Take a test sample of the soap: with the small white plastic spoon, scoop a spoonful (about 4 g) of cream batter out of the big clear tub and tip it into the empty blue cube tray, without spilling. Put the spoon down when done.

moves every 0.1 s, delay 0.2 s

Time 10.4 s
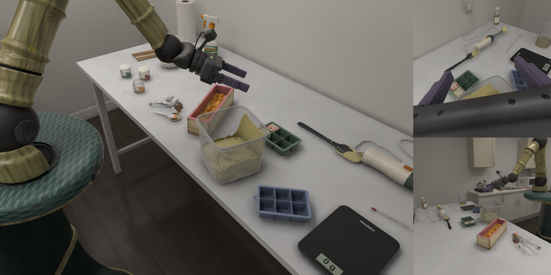C539 R530600441593536488494483402110e430517432

hold
R498500501502501500500
R495501503506502500494
R491503507512505500500
R487504510518508499493
R482506514523510499500
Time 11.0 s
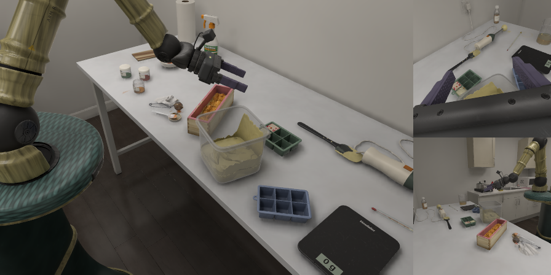C539 R528601442592537488490493401104e430517431

R478507516527512499494
R477508518530513499500
R477509518531514499493
R477509518530514500500
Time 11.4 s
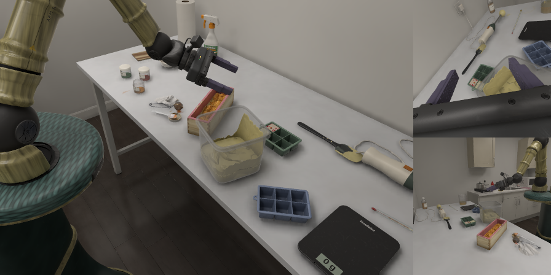C539 R519603449591540487474531408091e427516432

R477509518530515500494
R476510518530515500500
R476510518530515501493
R477510518529516501500
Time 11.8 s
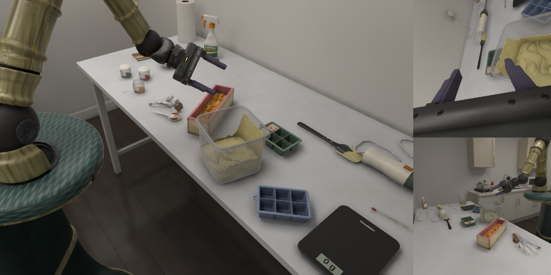C539 R508608457588546487456570444071e425517434

R477511518529517501494
R476512518529517501500
R476512518528517502494e491503508
R476512518528518502500
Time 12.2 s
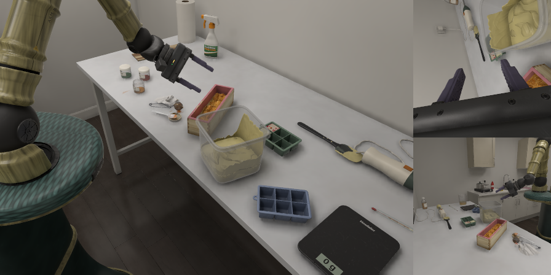C539 R499612464585552487447583484065e422518436

R476513518528519502493
R476514518527519502500
R477514518527519503494
R476515518526520503500
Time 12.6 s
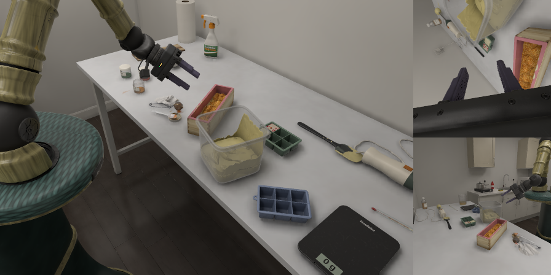C539 R487619473579560488448576539046e419520440

R475515518526521504493
R475515518525522504500
R476515518524522504494
R476517518524523504500
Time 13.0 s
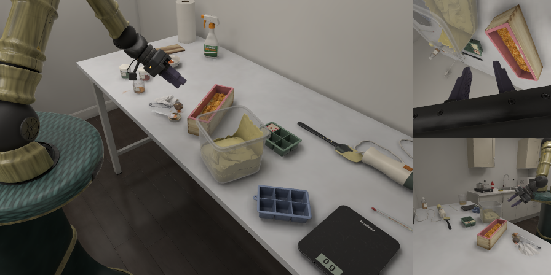C539 R477625481572569489464551578033e416522443

R476517518524524505495
R475517518522524505500
R475517518521525505497
R475517518521526505500
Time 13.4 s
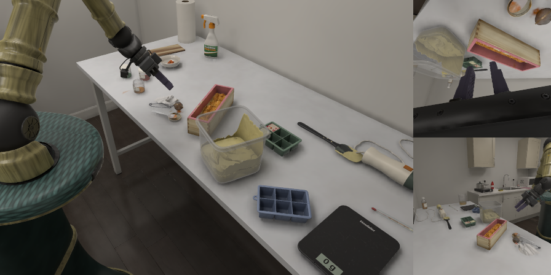C539 R468632488564576489489523597028e414526448

R475517518520526506500
R477519518518524506500
R479521518516522505497
R483524517513518504500
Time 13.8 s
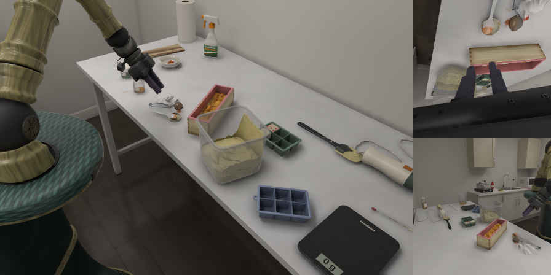C539 R457640496554584491526494596025e411531452

R489526516510514503500
R494529515506510502500
R497531514504506502500
R497530513503504501500
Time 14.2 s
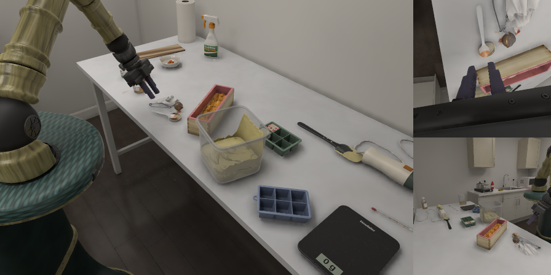C539 R453653503547588492549482586022e410540458

R498526512502503501500
R499520509502502501500
R499513506
R498507503
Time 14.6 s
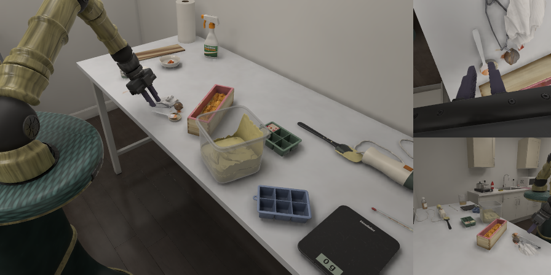C539 R452663508546589492553480583022e411551464

hold
R502500500e504500499
R503499499500501500500e505500499
R502499499
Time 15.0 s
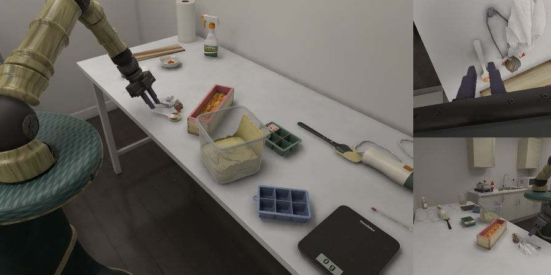C539 R451664509546589493552480583022e411552465

hold
R502501499
R502503499
R502504499500499500500
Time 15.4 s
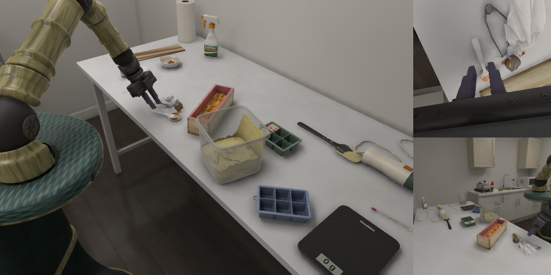C539 R452664509546589493553480582022e412552464

R501504499
R501505499500499500500
R501505499
R502504499
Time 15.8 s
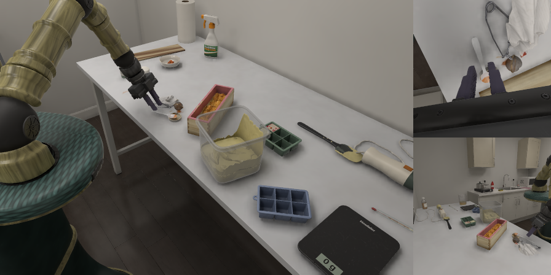C539 R453667508546589493552480583022e412554465

R502503499
R503504499500499500500
R503504499
R502504499
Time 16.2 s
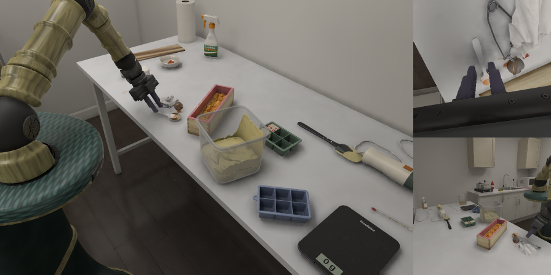C539 R454668508546589493551480584022e412555465

R502505500
R502505500
R503505499
R503504499
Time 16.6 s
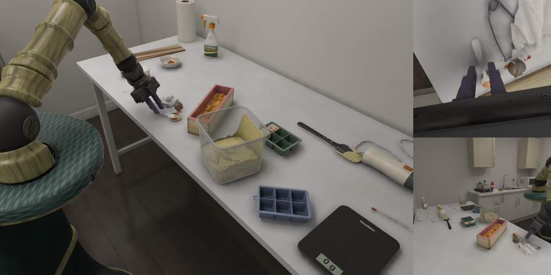C539 R455670508546589493551480584022e413557466

R503504500
R502505500
R502505499
R502505499
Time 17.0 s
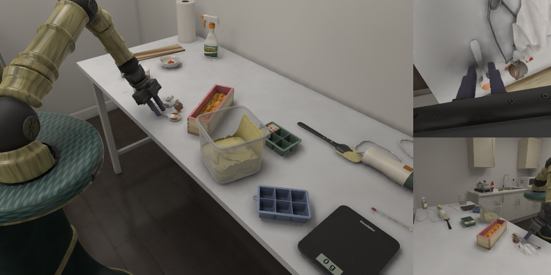C539 R456673507546589493551480584022e414558466

R500500500
hold
hold
hold
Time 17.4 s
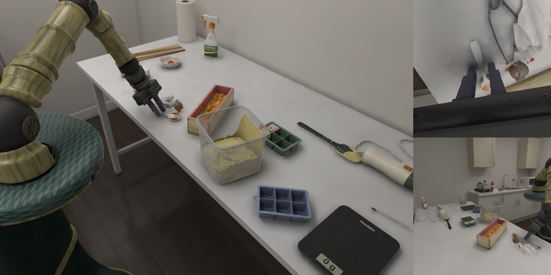C539 R456673508546589493551480584022e414558466

hold
hold
hold
R500501500500500500493
hold
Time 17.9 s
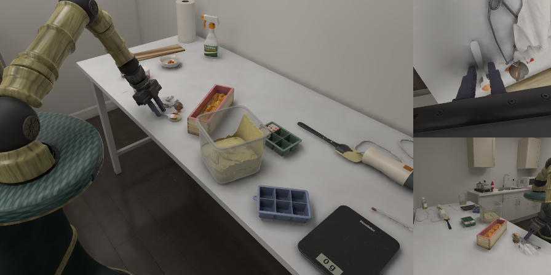C539 R456673507546589493551480584020e414558466

R500500500500500500494
hold
R500500500500500500497
hold
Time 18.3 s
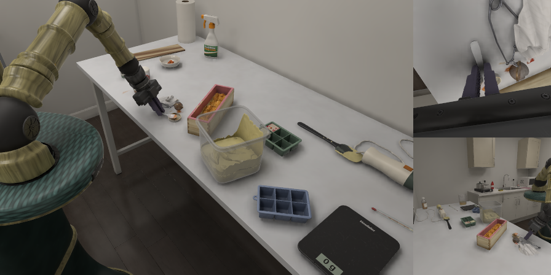C539 R456673507546589493551480584008e414559466

hold
R500500500500500500497
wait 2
R499497499
R499494498
R501486495501502500500
R503479491501503501500
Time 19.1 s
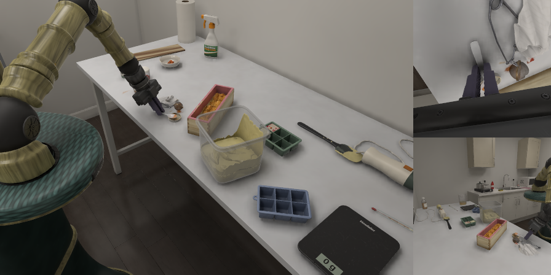C539 R456672507546589493551480584008e413557466

R507470485502506502500
R511464480502510503500
R517459476503515503500
R523457473504518504500
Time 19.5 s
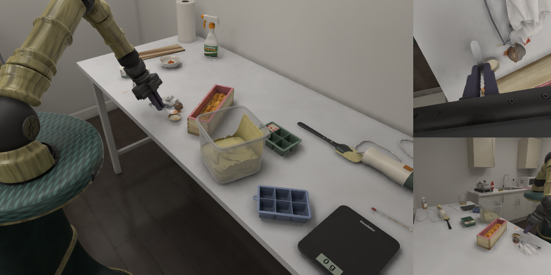C539 R459660501543590492559479578008e416546460

R528457472506521504500
R532458473506523504500
R533459474507523504500e527473468
R534461475507524504500
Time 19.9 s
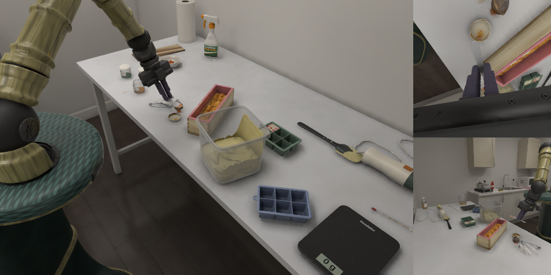C539 R472639488533593487583478552008e425531448

R535463473507524504500
R536467472508524503500
R537474470508524502500
R539480467508525502500
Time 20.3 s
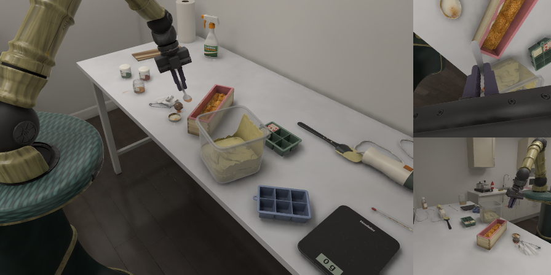C539 R485626478525596488595478521008e434521435

R540487465508525501500
R541492463508524499500
R540495462508523499500
R538497462508522499500
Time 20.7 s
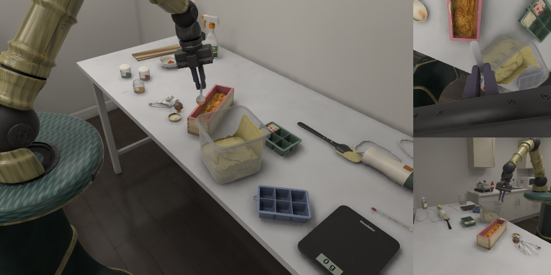C539 R502620463520598492596479483008e442518425

R537500461507521498500
R534503462506519497500
R530503466505517497500
R525503472504514498500e514502486
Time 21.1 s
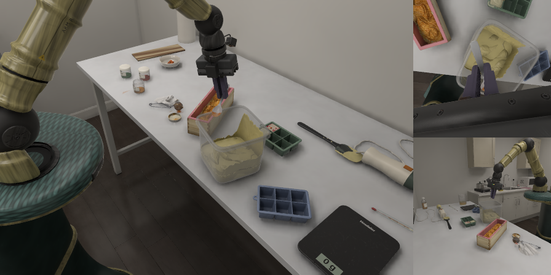C539 R519620445521598496584480449008e449518418

R518502479503510498500
R512501487502506498500
R505500494501503499500
hold
